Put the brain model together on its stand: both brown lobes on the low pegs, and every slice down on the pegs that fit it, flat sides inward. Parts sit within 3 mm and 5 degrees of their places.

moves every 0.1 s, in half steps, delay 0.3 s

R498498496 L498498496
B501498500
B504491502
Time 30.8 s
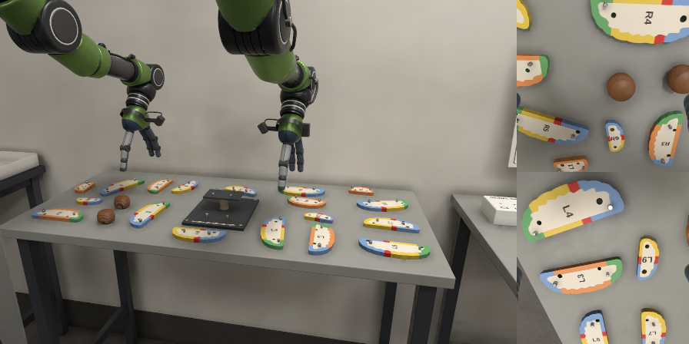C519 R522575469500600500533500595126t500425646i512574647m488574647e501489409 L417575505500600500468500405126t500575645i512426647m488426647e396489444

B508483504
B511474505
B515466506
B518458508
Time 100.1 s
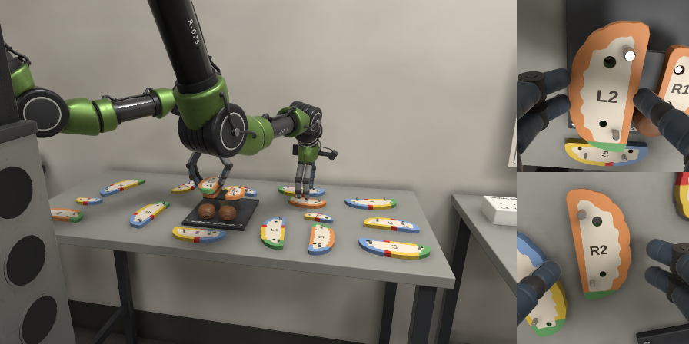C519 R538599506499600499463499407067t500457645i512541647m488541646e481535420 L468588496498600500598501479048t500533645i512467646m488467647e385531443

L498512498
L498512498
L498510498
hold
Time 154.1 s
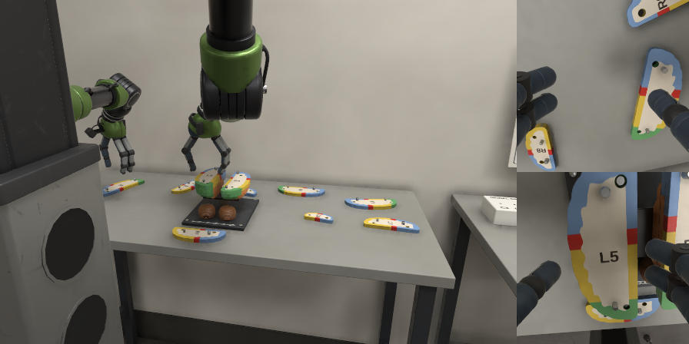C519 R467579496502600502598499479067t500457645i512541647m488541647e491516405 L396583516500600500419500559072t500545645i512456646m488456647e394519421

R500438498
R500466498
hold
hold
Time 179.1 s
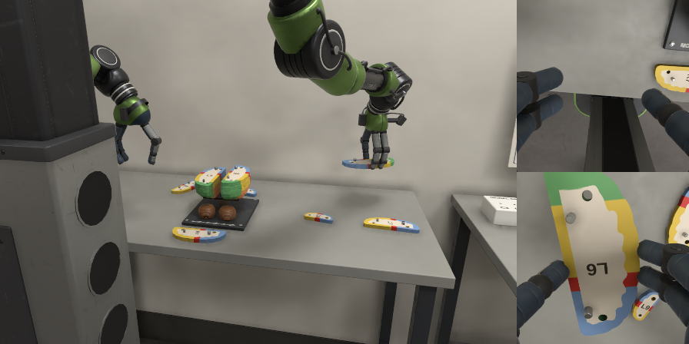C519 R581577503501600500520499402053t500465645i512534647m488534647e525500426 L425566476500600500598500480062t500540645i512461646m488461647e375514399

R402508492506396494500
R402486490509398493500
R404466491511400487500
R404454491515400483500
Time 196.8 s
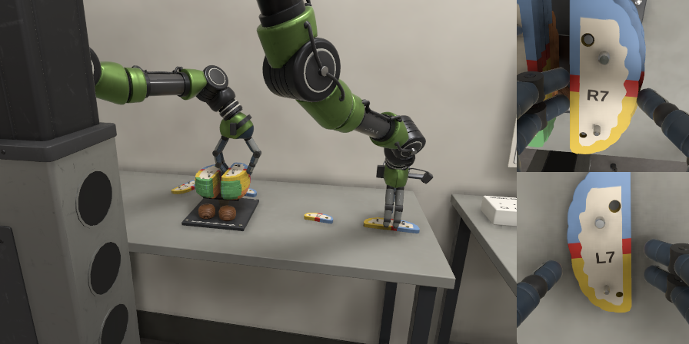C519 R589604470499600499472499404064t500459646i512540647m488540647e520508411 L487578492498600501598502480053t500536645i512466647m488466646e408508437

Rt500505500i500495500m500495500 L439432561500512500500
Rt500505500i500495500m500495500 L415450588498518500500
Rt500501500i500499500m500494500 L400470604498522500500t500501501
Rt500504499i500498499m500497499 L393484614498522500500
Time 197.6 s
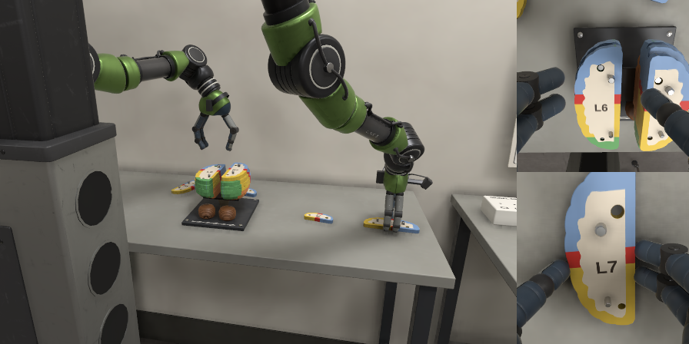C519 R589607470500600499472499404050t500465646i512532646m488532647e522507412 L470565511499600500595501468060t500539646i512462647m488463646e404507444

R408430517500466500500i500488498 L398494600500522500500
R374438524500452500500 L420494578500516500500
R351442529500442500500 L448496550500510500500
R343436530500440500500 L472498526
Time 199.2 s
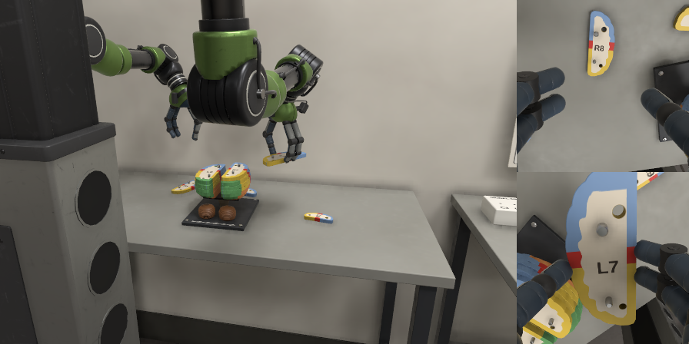C519 R514565486502600499566498425048t500467645i512532646m488532647e491515394 L444565539500600500587500450060t500539646i512462647m488463646e400496467

R331524535500434504500
R339546532500438504500
R370558526500450504500
R415562515502466502500
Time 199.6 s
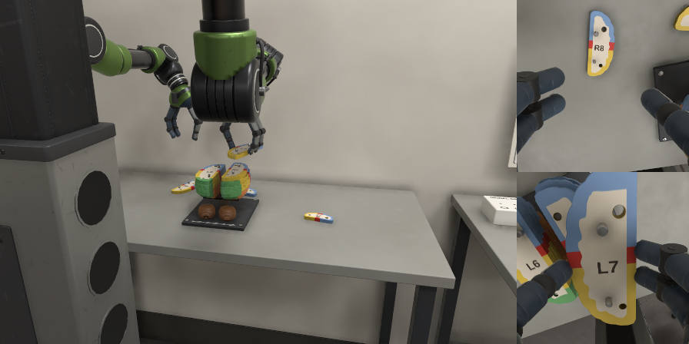C519 R491562491502600499586498449048t500467645i512532646m488532647e490515397 L444565539500600500587500450060t500539646i512462647m488463646e400496467

R455552507
hold
R492514499
hold
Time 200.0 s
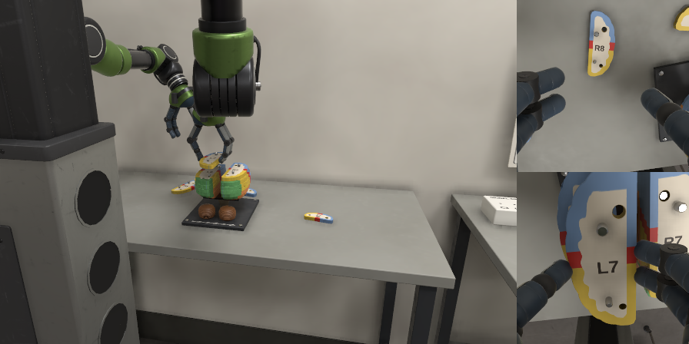C519 R469572496502600499597498478048t500467645i512532646m488532647e488514405 L444565539500600500587500450060t500539646i512462647m488463646e400496467

hold
hold
hold
hold
L500498496
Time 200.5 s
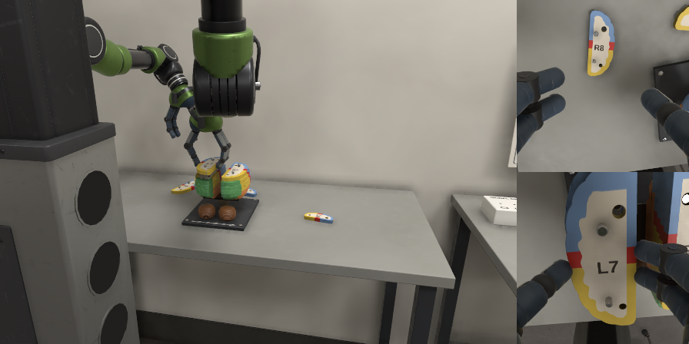C519 R467575496501600500598499479048t500467645i512532646m488532647e488514405 L444565539500600500587500450060t500539646i512462647m488463646e400496466

L502498496
hold
hold
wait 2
R502498500
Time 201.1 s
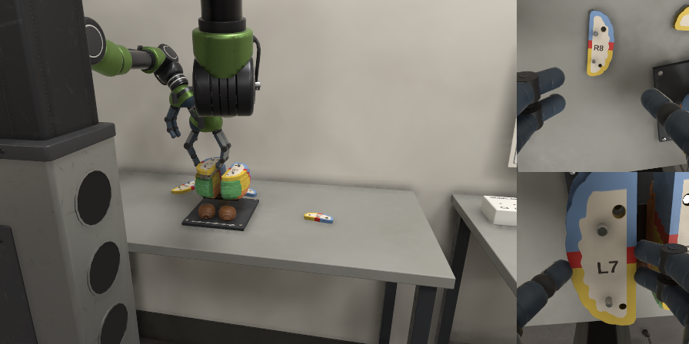C519 R467575496501600500598499479048t500467645i512532646m488532647e488514405 L444565539500600500587500450060t500539646i512462647m488463646e400496466

R502500500
R502504500
R500508498
R500510498
R500512498
R500512498
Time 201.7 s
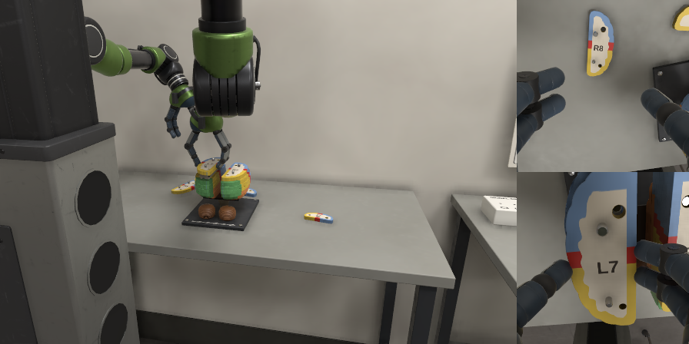C519 R468575496501600500598499479048t500467645i512532646m488532647e488514406 L444565539500600500587500450060t500539646i512462647m488463646e400496466

R500512498
hold
R500504498
hold
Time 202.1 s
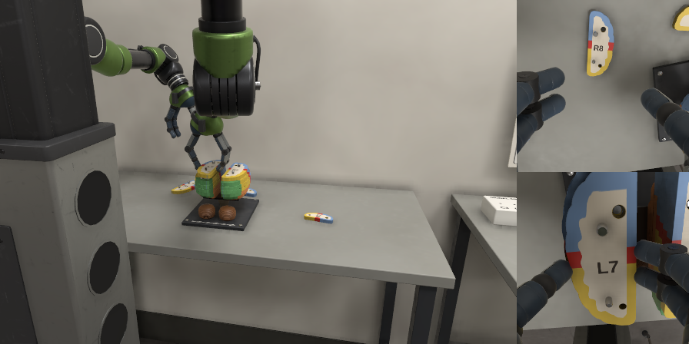C519 R468577496501600500598499479048t500467645i512532646m488532647e488514406 L444565539500600500587500450060t500539646i512462647m488463646e400496466

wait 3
R500500498
hold
hold
Rt500507499i500494499m500494499
Rt500501500i500499500m500499500
Rt500498500i500502500m500502500
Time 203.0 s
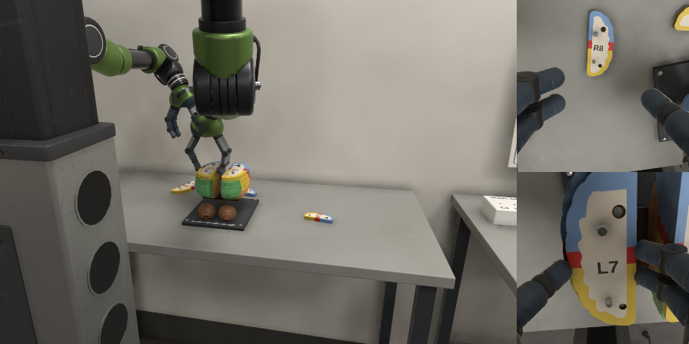C519 R468578496501600500598499479049t500467645i512532646m488532647e488514406 L444565539500600500587500450060t500539646i512462647m488463646e400496466

R500498498t500498500i500503500m500503500
Rt500497500i500504500m500504500
Rt500496500i500504500m500505500
Rm500503500
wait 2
R500498498
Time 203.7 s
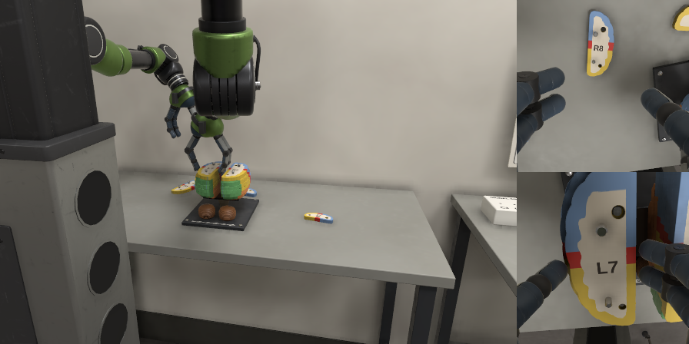C519 R468578496501600500598499479058t500462646i512537647m488537647e488514406 L444565539500600500587500450060t500539646i512462647m488463646e400496466

R500486498500498500500
R500470498502498500500
R502450502508482501500
R508438507516458501500
R511440513524432500500
R515454519530416496500
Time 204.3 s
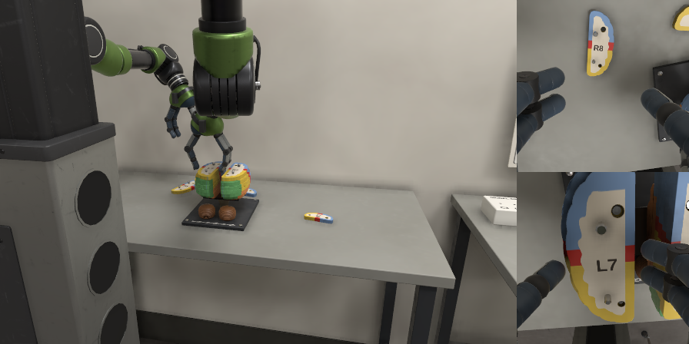C519 R468576496501600500598499480060t500461645i512538646m488538647e488514406 L444565539500600500587500450060t500539646i512462647m488463646e400496466

R514466521537410493500t500501500i500499500m500499500
R514476521541408489500t500506499i500496499m500495499
R514478521541408483500t500502500i500499500m500499500
R514480521542410477500t500506499i500495499m500495499
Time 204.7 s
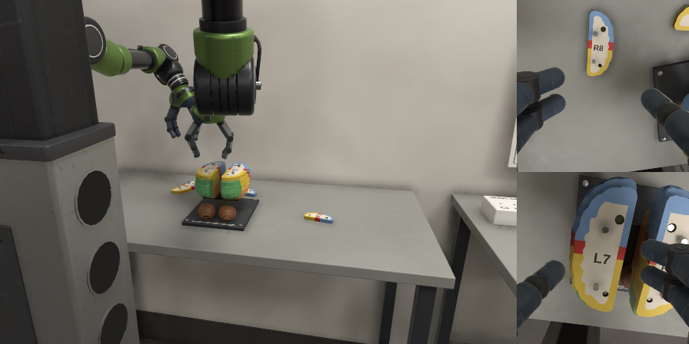C519 R470568498500599512600499510060t500461645i512538646m488538647e489514407 L444565538500600500587500450060t500539646i512462647m488463646e400496466

R514480521542410471500t500501500i500499500m500499500
R514480521541412465500t500505500i500497500m500496500
R514480521535412459500t500499501i500500501m500501501
R512480523532414454500
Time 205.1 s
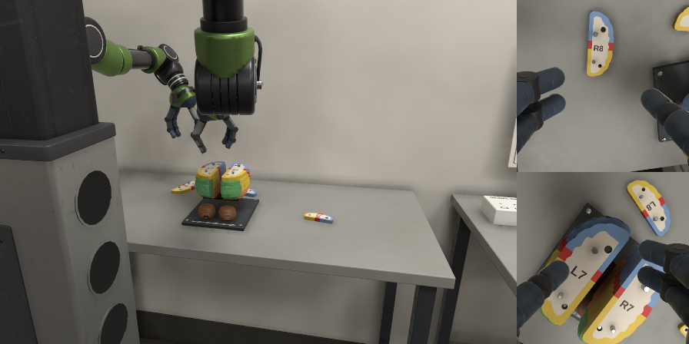C519 R472564503496594533582484555053t500465645i512535646m488535646e489514407 L444565539500600500587500450060t500539646i512462647m488463646e400496466

R512478525526414450500m500501500
R514478525522416448500
R514476525516416443500t500499500
R516478525510416443500
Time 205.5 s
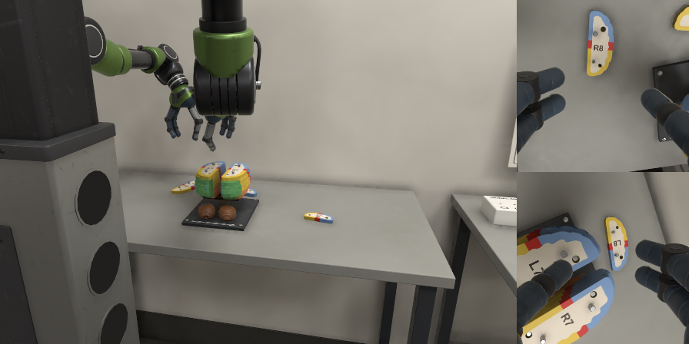C519 R475561507494586550542456580050t500466646i512534647m488534647e488514407 L444565539500600500587500450060t500539646i512462647m488463646e400496466

R514476527503416440500
R514478527497416440500
R514476527491416441500
R514478527484416445500
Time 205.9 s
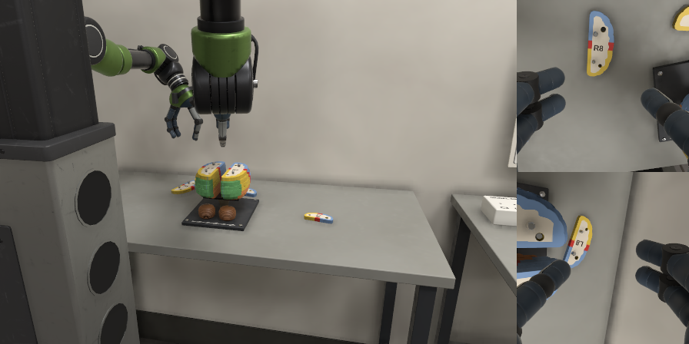C519 R477557511494582557488443581052t500465646i512534647m488534647e487514409 L444565539500600500587500450060t500539646i512462647m488463646e400496466

R516476527478414448500
R516476527474414452500
R516476527469412455500
R514476527465412461500
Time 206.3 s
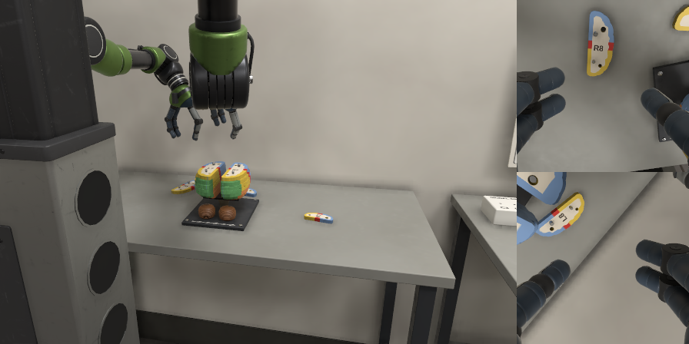C519 R479554516495586551436458564052t500465646i512534647m488534647e485512414 L444565539500600500587500450060t500539646i512462647m488463646e400496466

R514478527460412467500
R514478527460410471500
R516478527462408477500
R516476527467406481500
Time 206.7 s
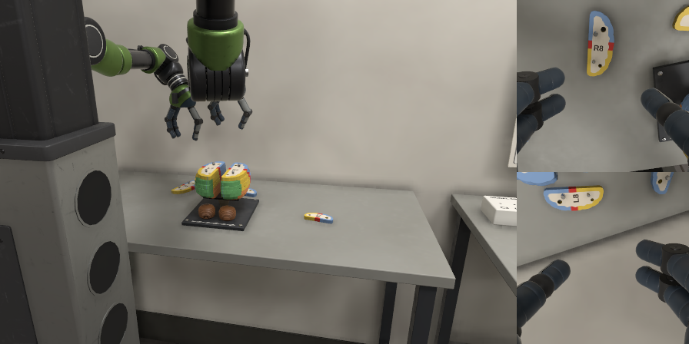C519 R482551521497594535405486529052t500465646i512534647m488534647e483510422 L444565539500600500587500450060t500539646i512462647m488463646e400496466

R518476527473402486500
R518476527479400490500
R518476527487398493500
R518476527492398495500
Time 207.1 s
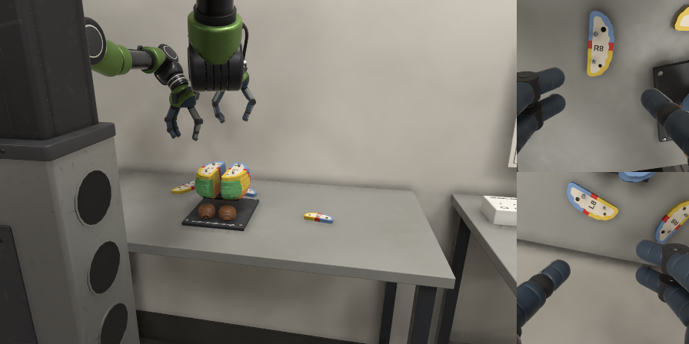C519 R484548525498599512402501481052t500465646i512534647m488534647e482506430 L444565539500600500587500450060t500539646i512462647m488463646e400496466

R516480523496408498500
R513484519500430498500
R509488511500454498500
R506494504502476500500
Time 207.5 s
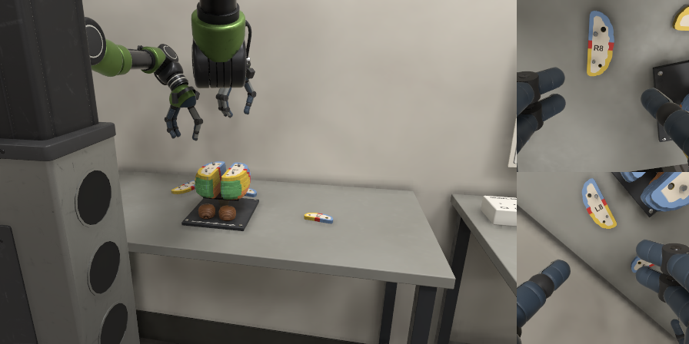C519 R487544530499600501427500432052t500465646i512534647m488534647e484505432 L444565539500600500587500450060t500539646i512462647m488463646e400496466

R502496500
hold
hold
hold
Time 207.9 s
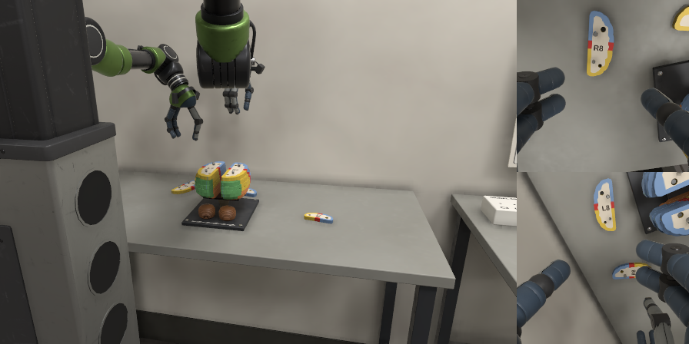C519 R489542532500600500452500412052t500465646i512534647m488534647e486505432 L444565539500600500587500450060t500539646i512462647m488463646e400496466

R500502498 L500502498
R500512498e500512506 L500512498e502510506
R500526498e500526506 L498526498e502526504
R498544498e500542506 L498544496e502542504
R498558498e500550504 L498558496e502548506
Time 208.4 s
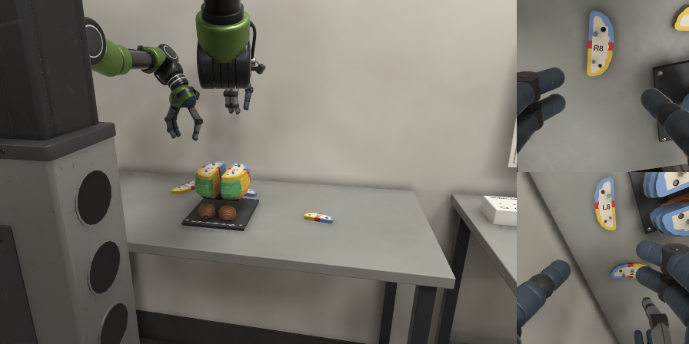C519 R489542532500600500454500411052t500465646i512534647m488534647e486506432 L444565539500600500587500450060t500539646i512462647m488463646e400496466

R498562498e500554502 L500562498e502550506
R500562498e500556502 L500562498e503550508
R500558498e500554504 L500558498e502552506
R500556498e500554504 L500556498e502552506
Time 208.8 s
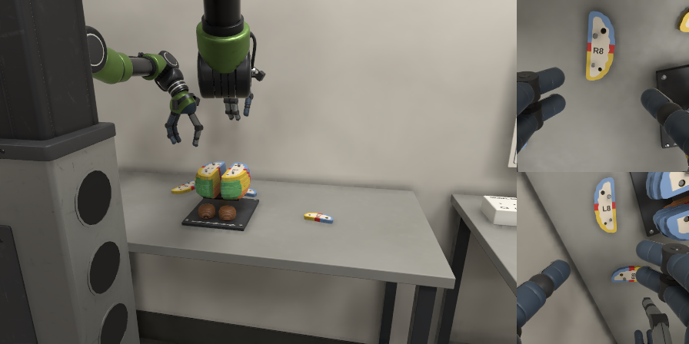C519 R489548532500600500453500411052t500465646i512534647m488534647e486511432 L444571538500600500587500450060t500539646i512462647m488463646e400501466

R500554498e500554504 L500554498e502552504
R500554498e500554504 L500554498e502552506
R500554498e500554504 L500554498e502552504
R500554498e500554504 L498552498e502552504
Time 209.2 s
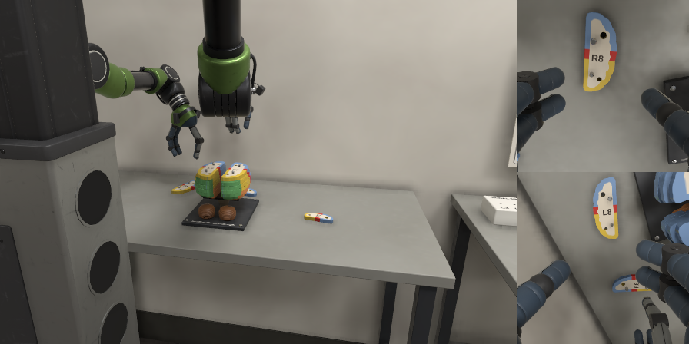C519 R489558532500600500454500411052t500465646i512534647m488534647e486520432 L444581539500600500587500450060t500539646i512462647m488463646e400510467

R500552498e500554504 L498552498e502552504
R500548498e500554506 L498548498e502554504
R500538498e500552506 L500538498e500552502
R500524498e500536506 L500524498e502536502
